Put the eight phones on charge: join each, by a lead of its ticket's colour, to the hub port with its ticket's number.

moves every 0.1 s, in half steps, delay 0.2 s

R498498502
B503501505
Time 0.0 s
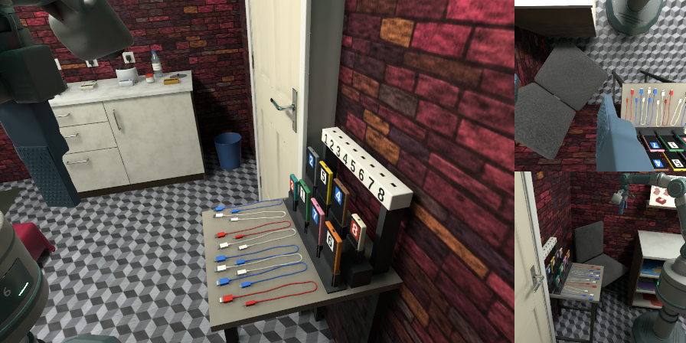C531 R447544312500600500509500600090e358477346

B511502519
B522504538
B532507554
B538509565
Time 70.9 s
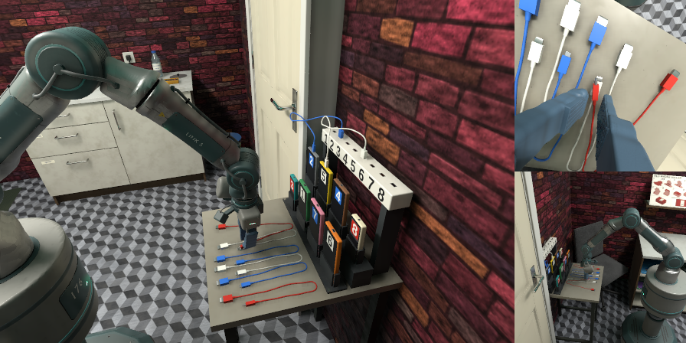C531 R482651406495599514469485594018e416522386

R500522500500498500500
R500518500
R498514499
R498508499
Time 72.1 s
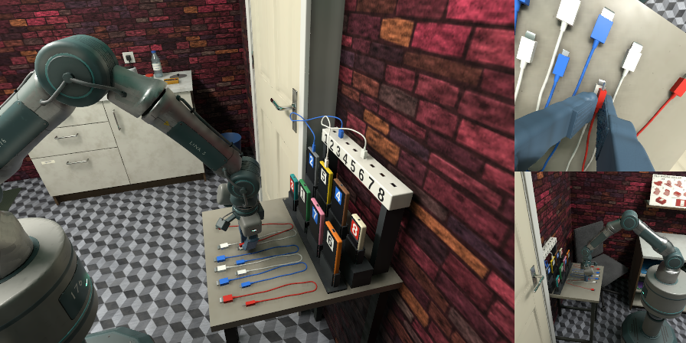C531 R483656407495599515467484593006e419525386

R514440512493460491500
R510452517492426488500
R509466518491406486500
R510468520491404486500
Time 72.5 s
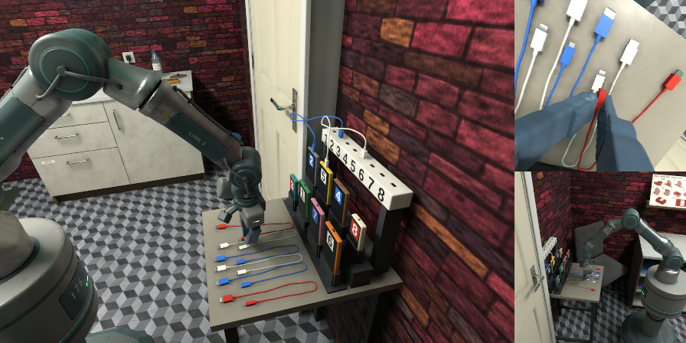C531 R485649408496599512457487589006e416522387

R514458526490416479500
R517450534493432466500
R522444541501460443500
R521444545513482423500
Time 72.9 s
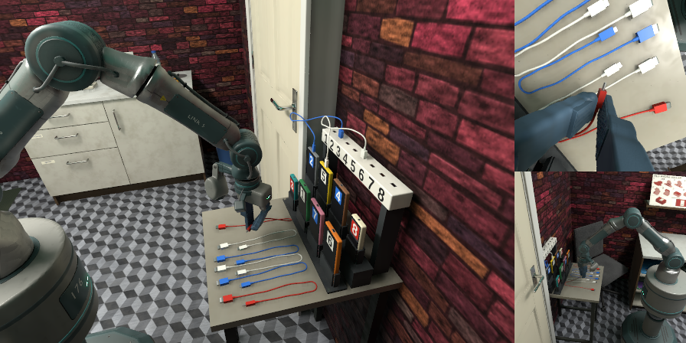C531 R488641413504600505409502541006e410516392

R521442545523494414500
R521440543527496413500
R525440542528498416500
R527438543531500416500
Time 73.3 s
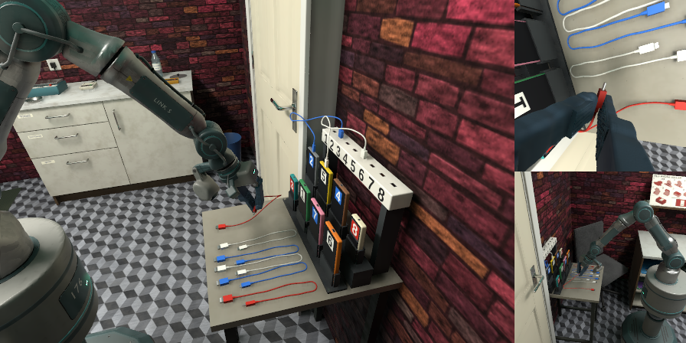C531 R492632421545588514413540530006e399506392

R532440542536502417500
R538442538548506416500
R543446537562510427500
R543462538575510455500
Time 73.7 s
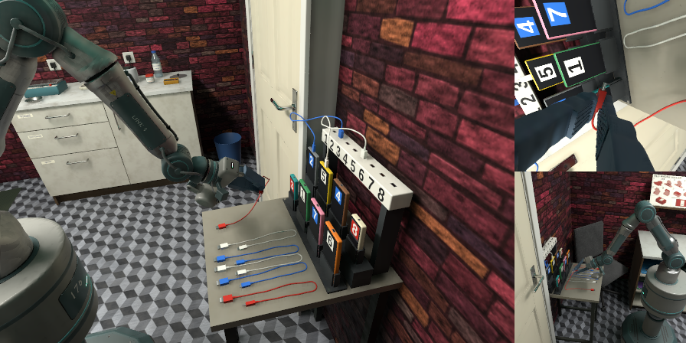C531 R498619431587539529452576544006e403511398

R542480539587508484500
R537494537594504510500
R536504534593500523500
R542508537583498526500
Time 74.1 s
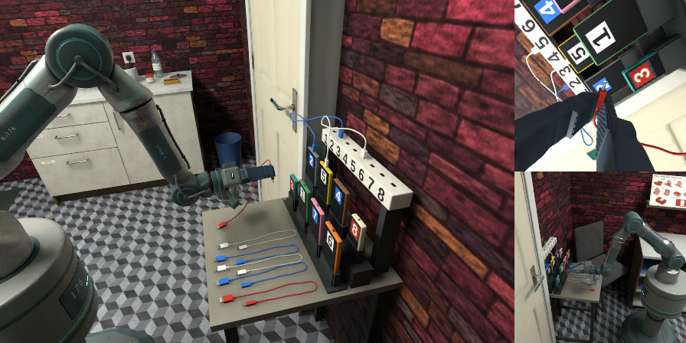C531 R506613438595501532474558577006e412523404

R551512538566498521500
R557512532537500512500
R548506519513500505500
R527502506
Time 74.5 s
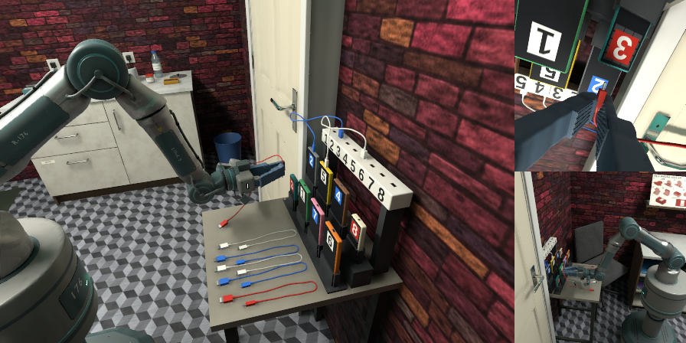C531 R516615447595497531469499595006e416532409

R508498500
hold
hold
R498498498
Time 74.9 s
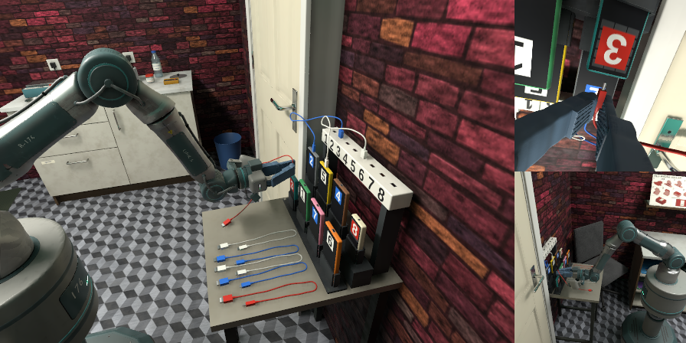C531 R522616448595498531469496595006e417534409

hold
hold
hold
hold
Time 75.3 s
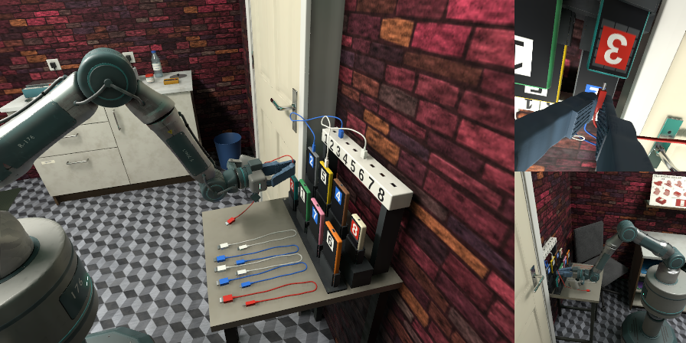C531 R522616448595498531469497595006e417534409

hold
hold
R504500501
R510504502498498500500
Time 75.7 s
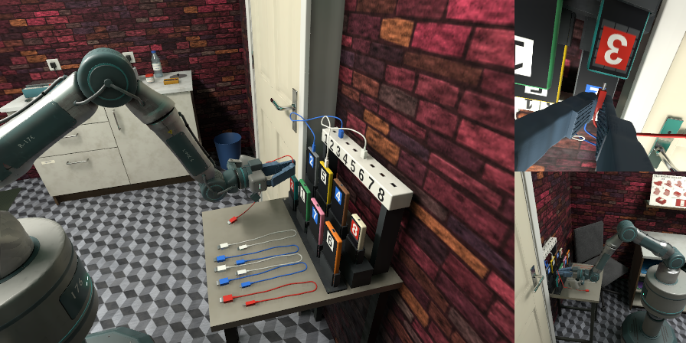C531 R522616448595498531469497595006e417534409

R510504502
R504502499498500500500
R498502500
R496504499
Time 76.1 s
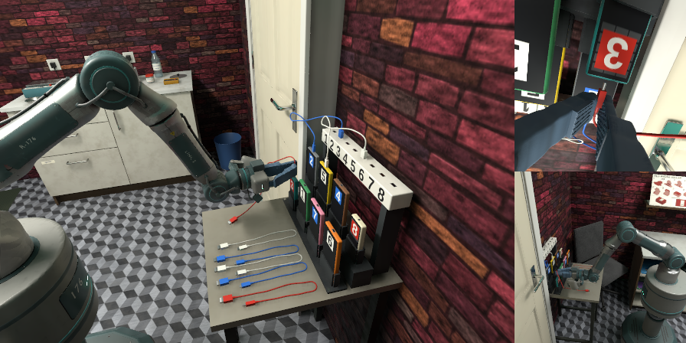C531 R523617449595498532468498595006e418535409

R498506500
R499510498
R499514498
R499518498
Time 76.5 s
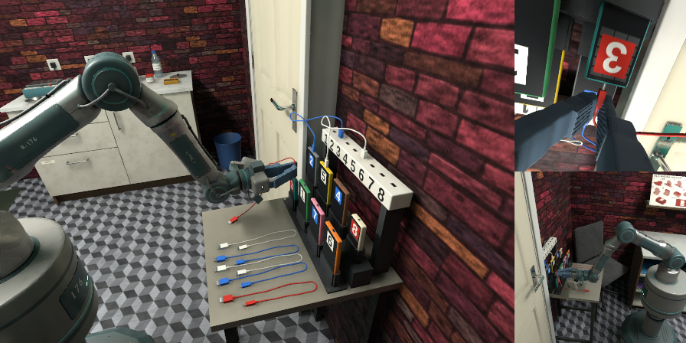C531 R523618449595498531469498595006e419536410

R499522498
R499522498
hold
hold
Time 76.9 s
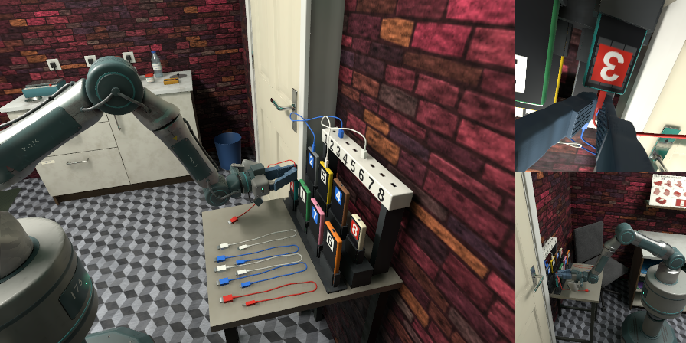C531 R523620449595497531468498595006e420539410

R499514498
R497508497
R497504497
R497502497
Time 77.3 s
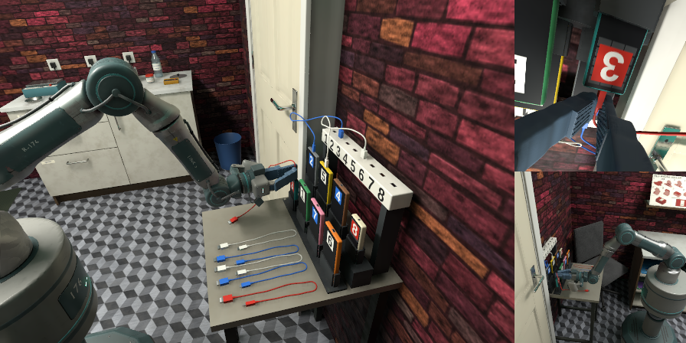C531 R523620449595497532468498595006e420539410

hold
hold
R497500497
R499498498499500502510
hold
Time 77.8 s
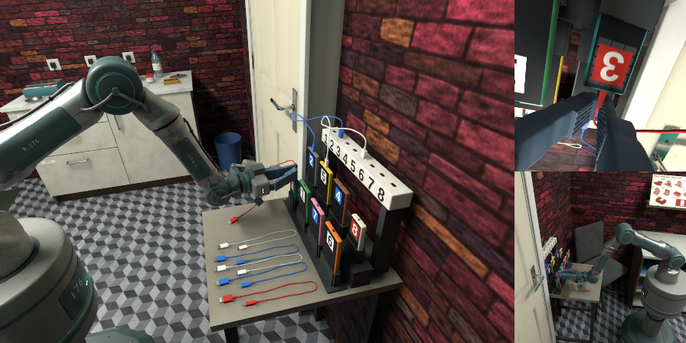C531 R523620449595498532468498595006e420538410

hold
hold
hold
hold
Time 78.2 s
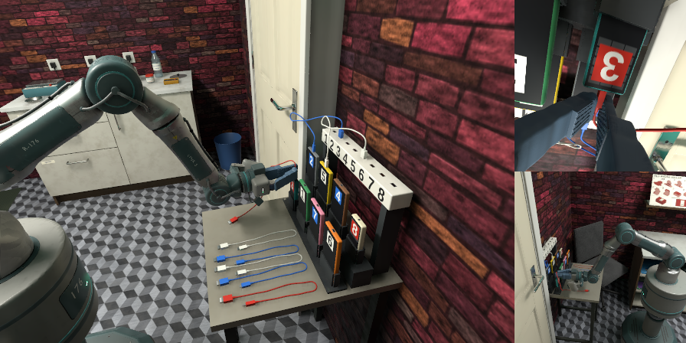C531 R523620449595498532468498595006e420538410

hold
hold
R493494496
R468494489
R437494481500500500507
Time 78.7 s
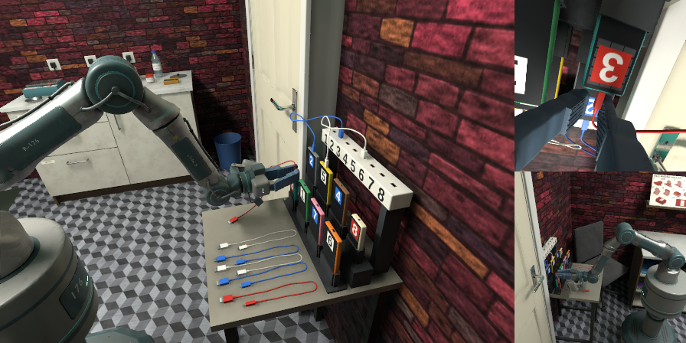C531 R523620449595499532468498595016e419538410

R400496470
R376496459498502506500
R366510458489508532500
R369522464480514559500
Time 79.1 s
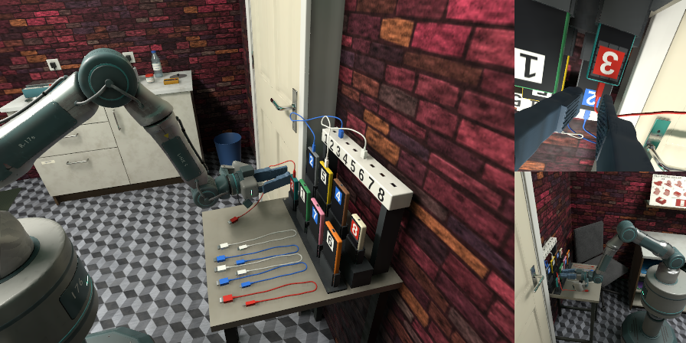C531 R513620446595499531468498595023e417533410

R389524473480514561500
R417522479486512550500
R455516489493506529500
hold
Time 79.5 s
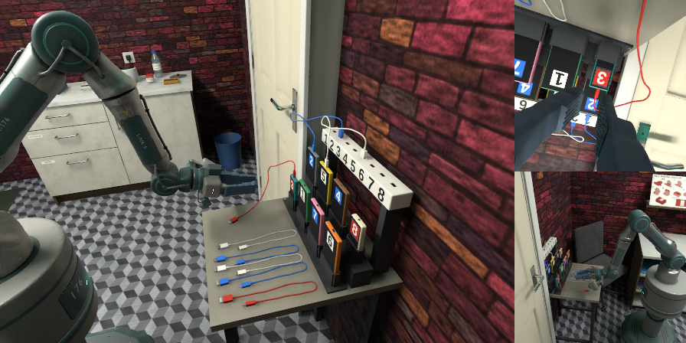C531 R488623439593530524475499597023e401514409

R496500499
hold
hold
R497506497494498517500
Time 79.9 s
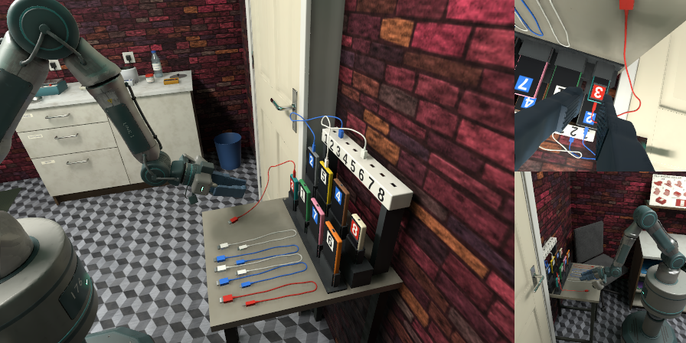C531 R482625438589542520478500598023e396509408

R493518496490492537500
R489526495488486555500
R483536494484482568500
R478538496480476577500
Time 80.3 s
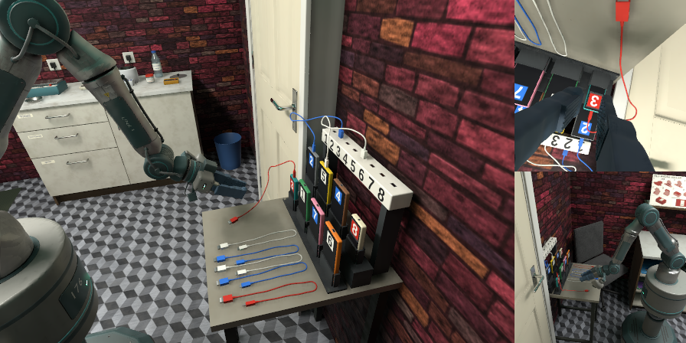C531 R481628438580556521475500597023e394507406

R474538496478472581500
R472536495480468582500
R473538491479466580500
R476542495484468569500
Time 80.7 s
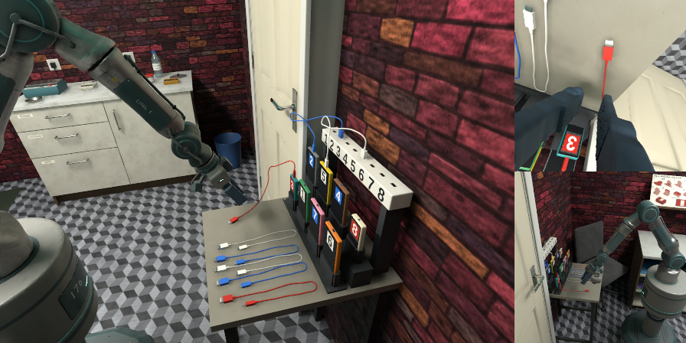C531 R477636437538590520460496591023e395504399

R478550495487474554500
R481554500493484531500
R486550503
R490530503
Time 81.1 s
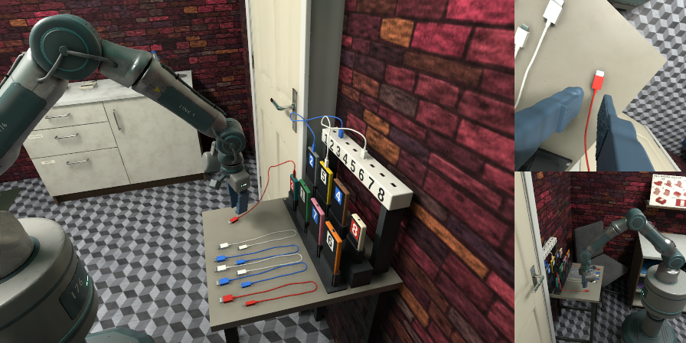C531 R474645436493599513446485583023e408517401

R496510499
hold
hold
R500510503498502499500
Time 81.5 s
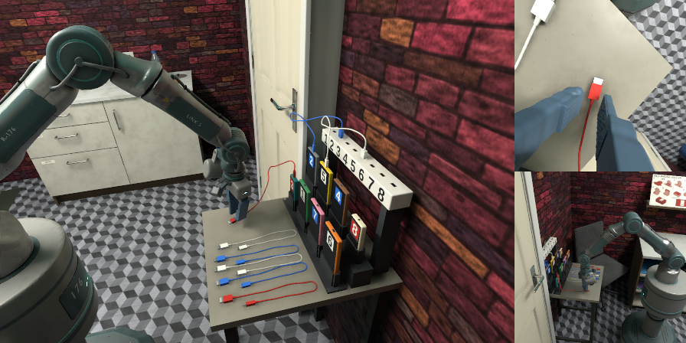C531 R472651436491599512445485582023e412522403

R499520504497504498500
R499524504497504498500
R499518502
R498510499
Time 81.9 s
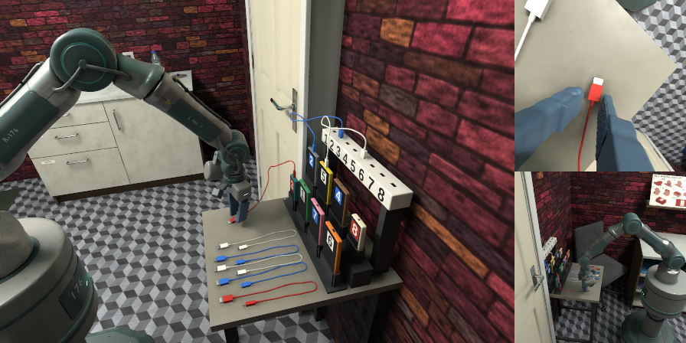C531 R472653437492599511446486583023e413524403

R498506499
R501502496
R502500494
R502500494
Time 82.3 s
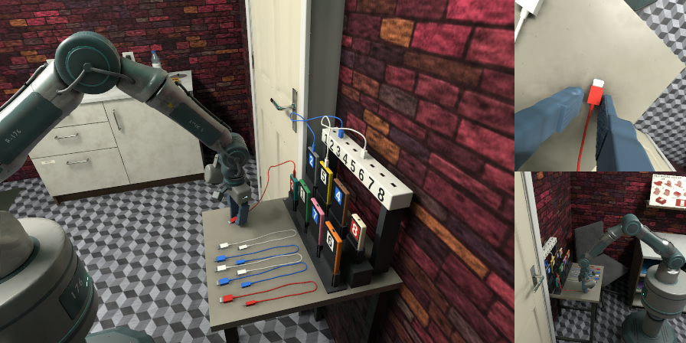C531 R472656437492599511447487584023e414525404

R500502497
R498504499
R498504499500500500477
hold
hold
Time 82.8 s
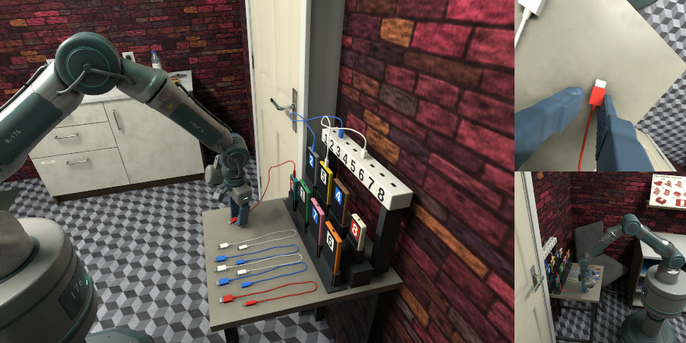C531 R473656437493599511447487584023e414526404

hold
hold
hold
R509478494498500499500
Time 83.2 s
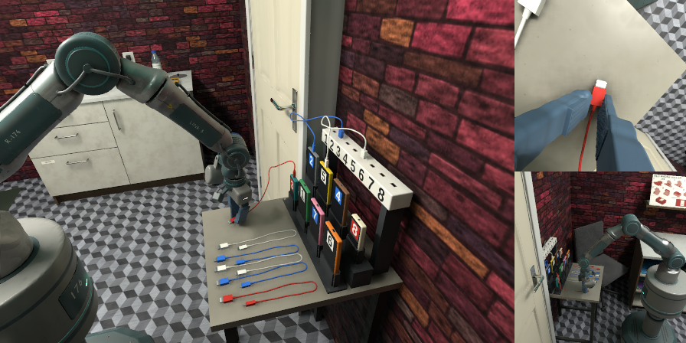C531 R473656437493599511447487584013e414526404

R521454488497496498500
R531438480496466492500
R533444477495432487500
R535452479493410487500
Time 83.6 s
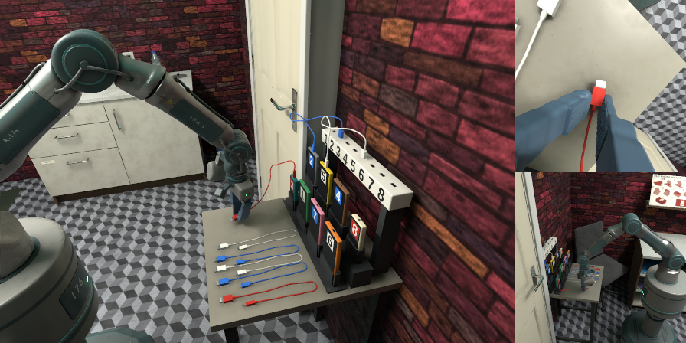C531 R476651435493599510445488582013e413524403

R535450481492410486500
R544426482496436466500
R553396481505468446500
R555374481517488429500
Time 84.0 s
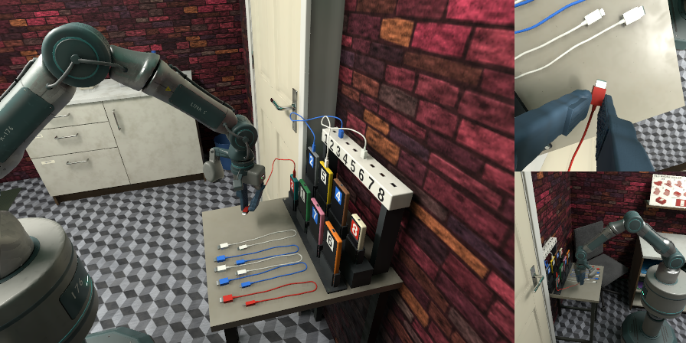C531 R485639431504600504406503535013e409518401

R556370483524494421500
R556368485524498416500
R557366487523500416500
R558364490523500416500
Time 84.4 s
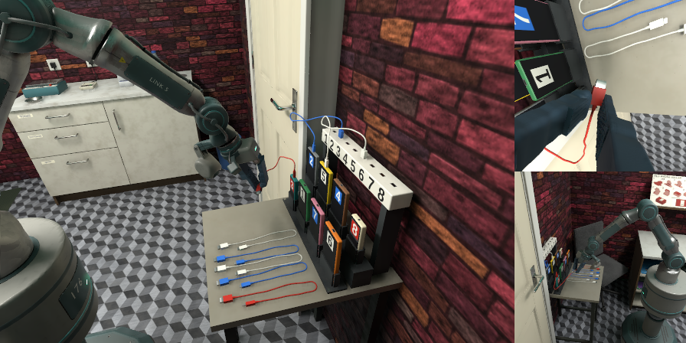C531 R495617428546587516414540531013e396504394

R564368489525502418500
R578386500540512427500
R595410513560518440500
R607450521579522473500
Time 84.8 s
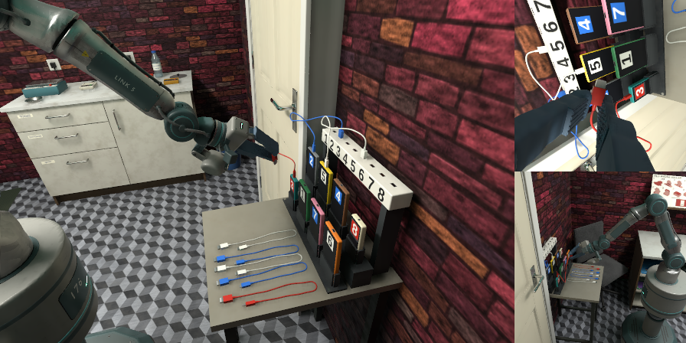C531 R507591426585546527447574542013e385496388

R608478522590522504500
R607494522594520522500
R606498522591518528500
R610502522573514523500
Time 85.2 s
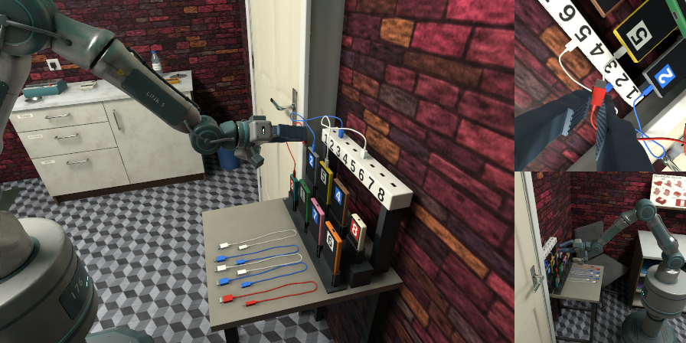C531 R528582430594518529466546582013e397504391

R613504522550510516500
R594506519525506509500
R569508515
R535504508
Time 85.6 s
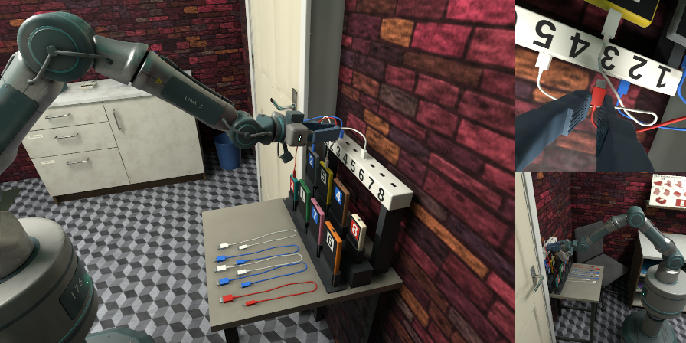C531 R550582435594518529470501595013e410516394

hold
hold
hold
hold
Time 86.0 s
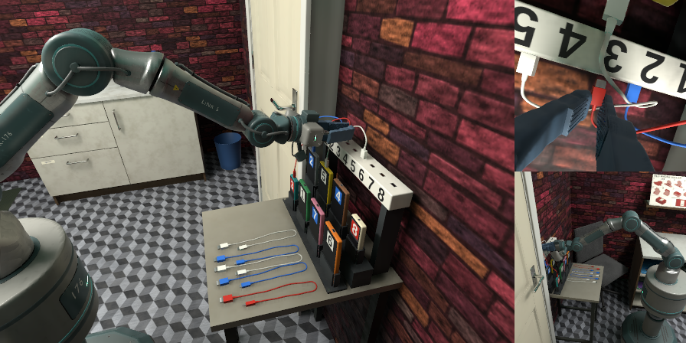C531 R556583436594519529471500596013e415523395

hold
R500500500
hold
hold
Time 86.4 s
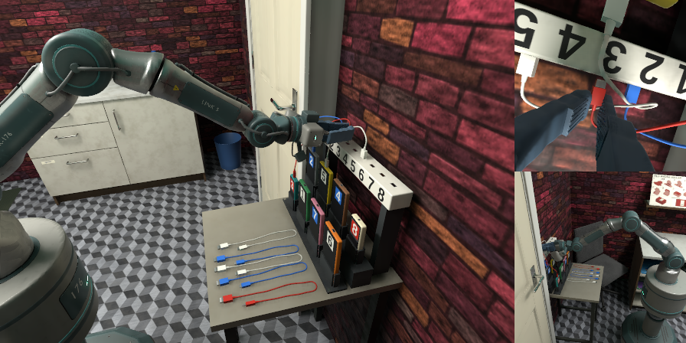C531 R556583436594519529471500596013e415523395

hold
R496494499504494495500
R494494500504490493500
R494496500504490495500
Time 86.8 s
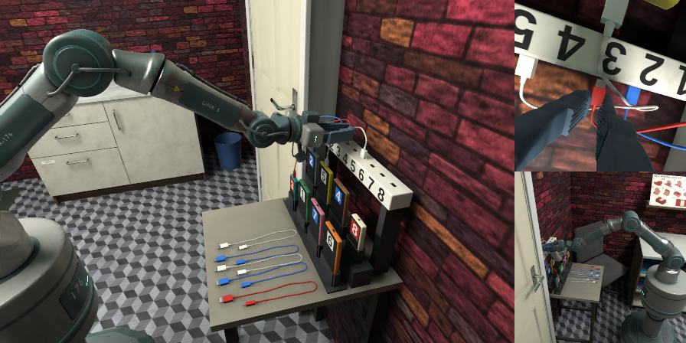C531 R556583436594519529471499596013e416524395

R496496501501496496500
R498496499
hold
hold
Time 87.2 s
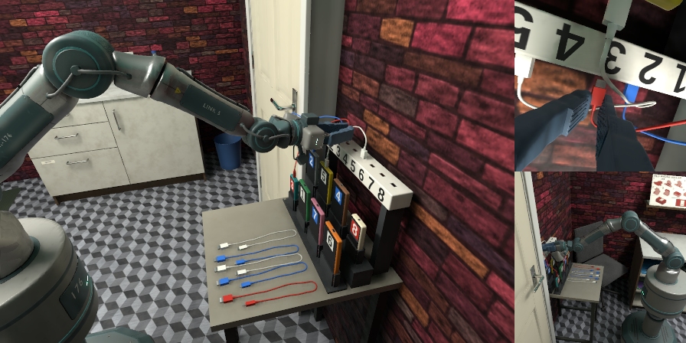C531 R556583437593515534466499594013e416524394

hold
hold
R496494499
R496492499
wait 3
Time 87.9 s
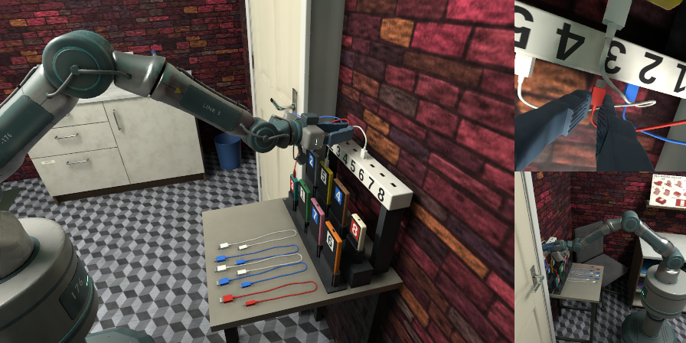C531 R556583436593515534466499594013e416524394

R501502498
R503504499499500502500
R503504499
R500500500
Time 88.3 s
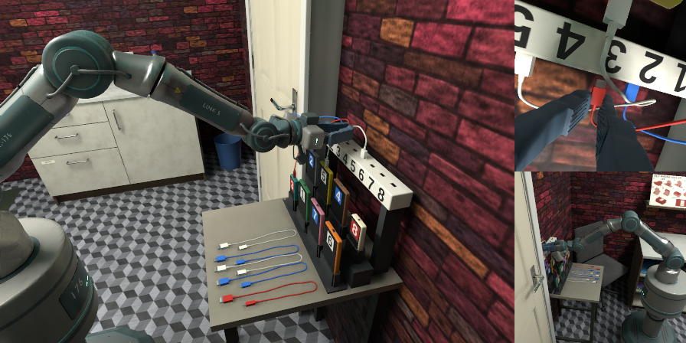C531 R556583436593515534466499594013e416524394

R498502499
R498504499
R496508499
R496512499
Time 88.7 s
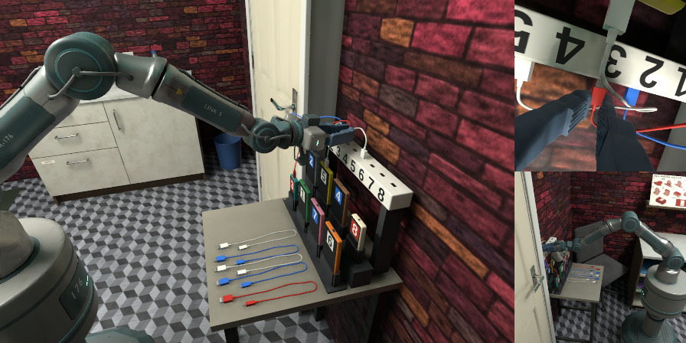C531 R557584436593516534466499594013e417525394

R498518499
R498524499
R498530499
R499536497
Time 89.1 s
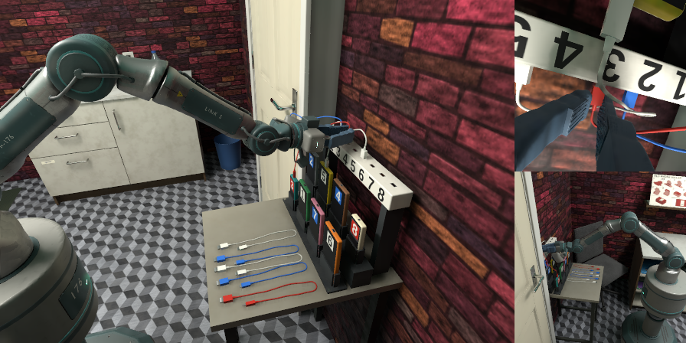C531 R556585437593514534466499594013e417526394

R499534497
hold
R501518498
R501506498
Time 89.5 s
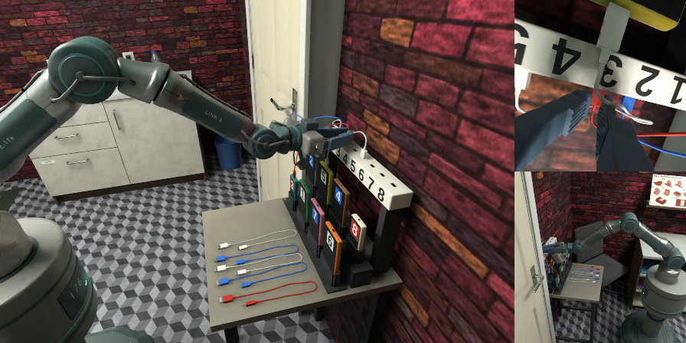C531 R556586437593513534466499594013e418527394

R501498498
R499492497
hold
hold
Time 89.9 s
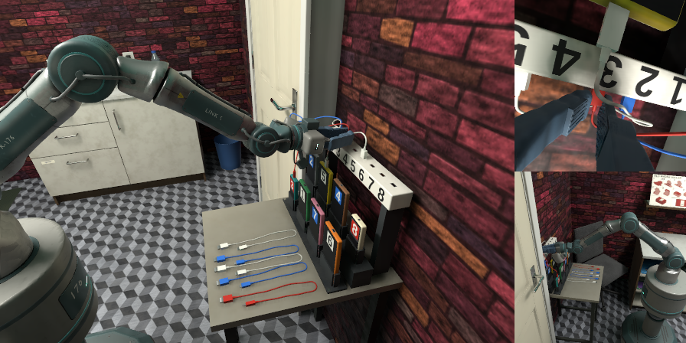C531 R556586437593516534466499594013e418526394

R499492497501500498500
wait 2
R499496497
R499500497501500498510
R497500497501500498507
hold
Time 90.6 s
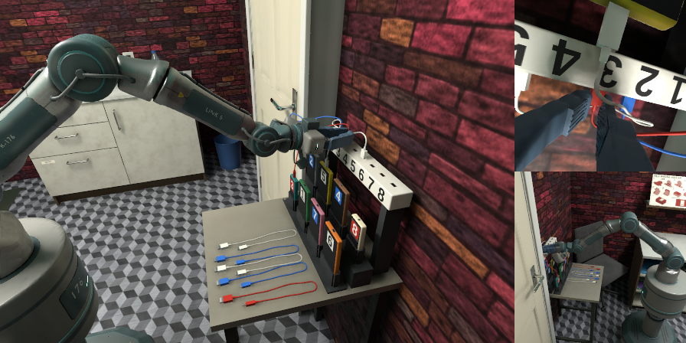C531 R556586437593516534466498594013e417526394

R498500499
R494500498
R469496490
R438490478
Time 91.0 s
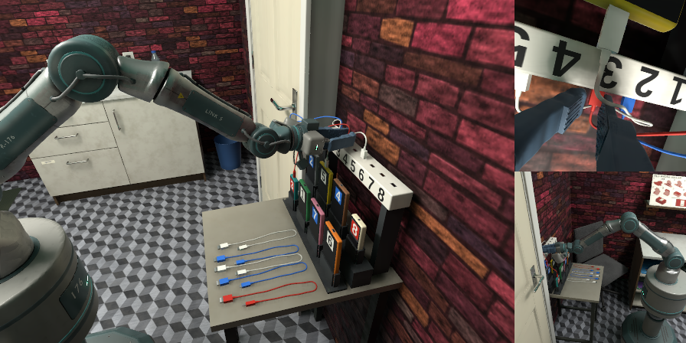C531 R556587436593515534466498594020e418526394

R402482465
R382482457
R369496450499500502500
R369516451492500504513
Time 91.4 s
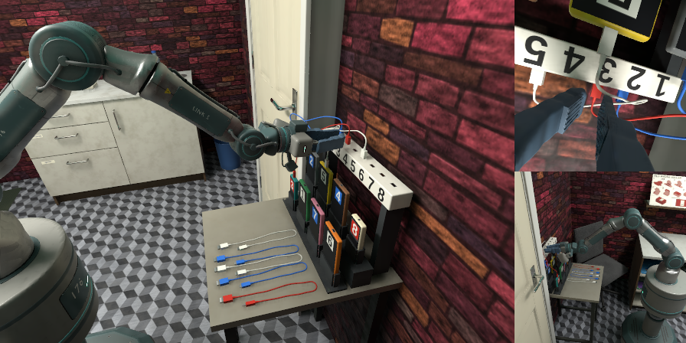C531 R543585432593515534466498594020e408514391

R390542455464496514500
R413560463432492526500
R428574465415484536500
R431582467413476542500
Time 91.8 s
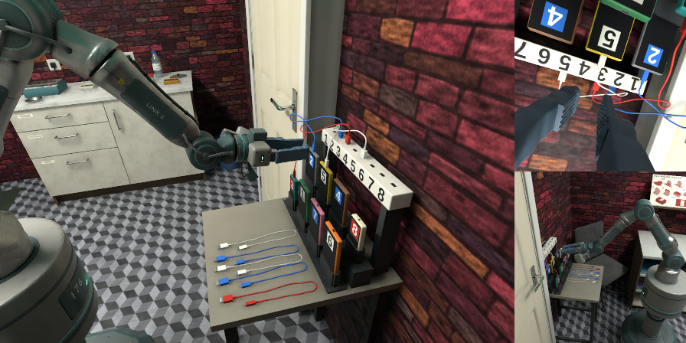C531 R521589423592521533466505594033e399505387

R435582469419468544500
R436578470424462545500
R439572471432458544500
R437570471441456545500
